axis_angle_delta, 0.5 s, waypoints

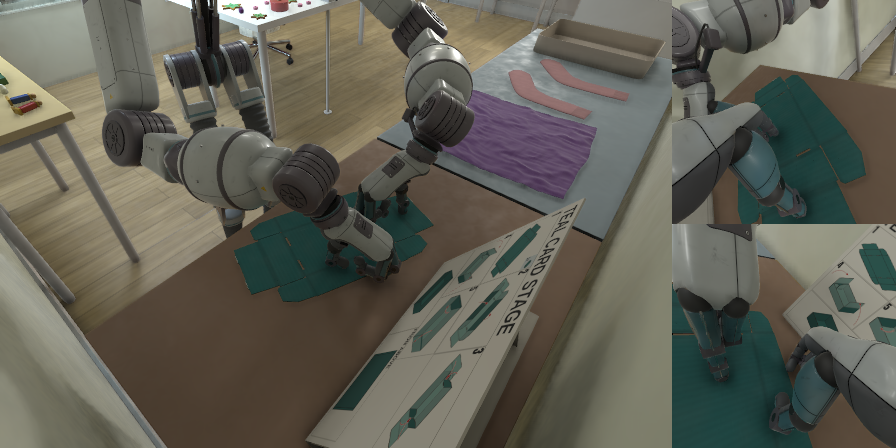R 793 -74 4, -8 -7 -99, 76 65 -11, 25, tips 24 26 133, 25 88 134, 8 54 93. L 705 50 16, 2 3 -100, 8 100 3, 80, tips 22 8 152, 19 -132 151, 9 -54 93. Base. Camera 1136 -379 596, -57 41 -71, 57 82 2

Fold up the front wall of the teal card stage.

right position: -1.4 0.7 -0.3; rotation: 1.00 -0.10 0.00 0.1; gripper: 2.6; thumb: 0.0 0.0 0.0; index: 0.0 0.2 0.0; middle: 0.0 0.0 0.0
left position: 0.0 0.3 -1.6; rotation: 0.84 0.26 0.48 2.0; gripper: 6.6; thumb: 0.1 -0.3 0.1; index: 0.3 0.1 0.0; middle: 0.0 0.0 0.0
base: 0.0 0.0 0.0
